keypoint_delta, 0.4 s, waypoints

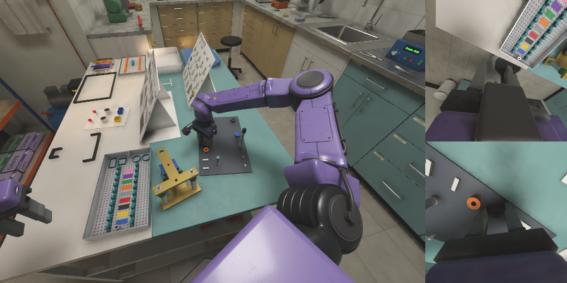R -34 580 500, 0 100 0, -77 0 64, 40. L -402 399 111, 0 100 0, 86 0 51, 42. Base. Head -40 49. Camera 600, 0 75 66, 100 0 0

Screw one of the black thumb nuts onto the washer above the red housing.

R500487498484499515516500486 L500500500500500500500500500 B500500500 E500500
